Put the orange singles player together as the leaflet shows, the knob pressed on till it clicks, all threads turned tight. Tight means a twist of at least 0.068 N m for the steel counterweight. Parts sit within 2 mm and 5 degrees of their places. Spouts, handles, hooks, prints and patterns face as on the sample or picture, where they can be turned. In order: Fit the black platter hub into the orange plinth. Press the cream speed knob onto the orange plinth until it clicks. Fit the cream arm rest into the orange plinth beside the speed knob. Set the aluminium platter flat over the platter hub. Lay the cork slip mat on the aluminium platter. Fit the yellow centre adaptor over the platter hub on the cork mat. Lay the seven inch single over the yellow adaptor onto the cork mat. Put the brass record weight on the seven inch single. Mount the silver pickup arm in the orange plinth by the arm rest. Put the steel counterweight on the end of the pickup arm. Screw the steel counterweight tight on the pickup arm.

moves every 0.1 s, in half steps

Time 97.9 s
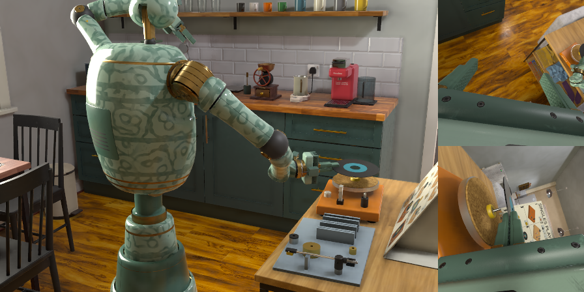C516 R605644687599499514500400495001e539603620 L465536787561574528542500409110e361507760

R509528523484490500500
R505516512492494499500
R503508503
R500504500498500501500
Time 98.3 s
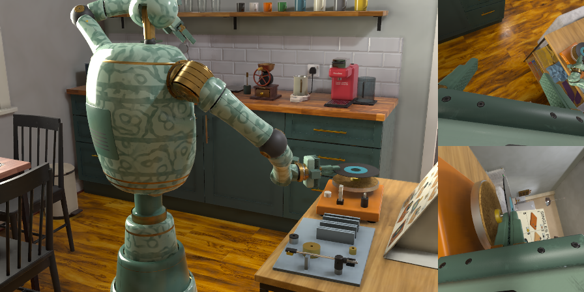C516 R607648689598499518499400501001e538603624 L465536787561574528542500409110e361507761

hold
hold
hold
R500502500
R500506503
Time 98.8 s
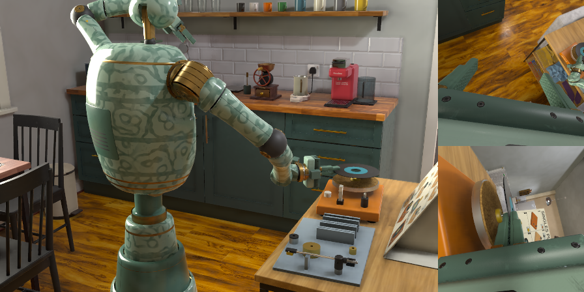C516 R607648689598500517500400501001e538603624 L465536787561574528542500409110e361507761

R500508503500498500500
R500510503
R500510500
R500510500
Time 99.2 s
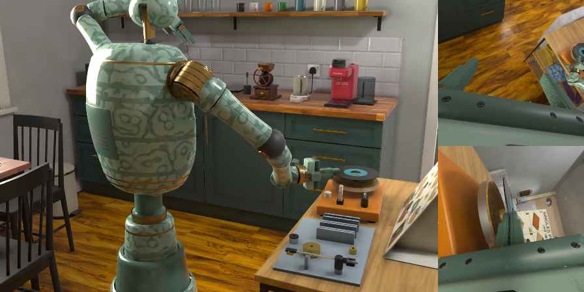C516 R607650690598500518500400501001e537604626 L465536787561574528542500409110e361507761

R500510500
R498510501501500502500
R499510498
R499508498
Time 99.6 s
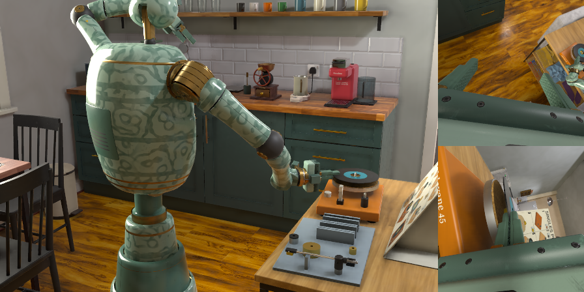C516 R607653690598501518501400501001e536605627 L465536787561574528542500409110e361507761

R500506500501500504500
R500504500502500509500
R500502500501500510500
R500502500501500507500
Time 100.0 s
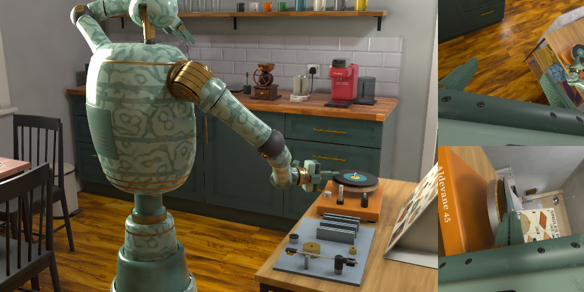C516 R607654690598506518507400500001e537604626 L465536787561574528542500409110e361507761

hold
hold
R499496498500500500510
R499494498500500500508
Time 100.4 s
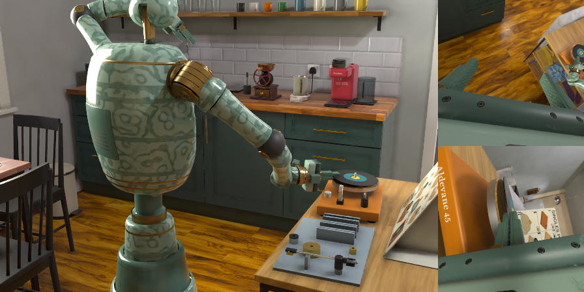C516 R607654690598507518507400499001e537604626 L465536787561574528542500409110e361507761

hold
hold
hold
hold
R497500500
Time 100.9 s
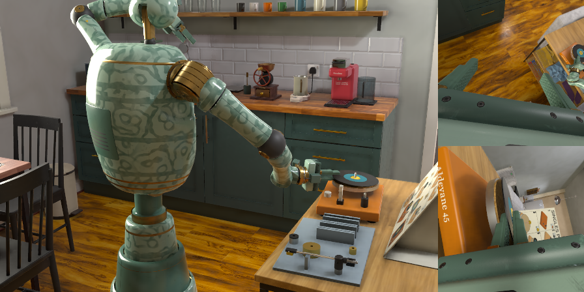C516 R607654690598507518507400499008e537604625 L465536787561574528542500409110e361507761

R493500498
R486498496
R480498496
R478498495
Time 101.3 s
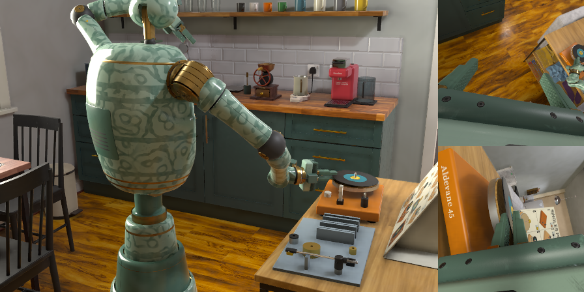C516 R603653689598507518507400499008e537604624 L465536787561574528542500409110e361507761

R474500494
R469498492501502502500
R468494490504502502500
R466488484511506501500
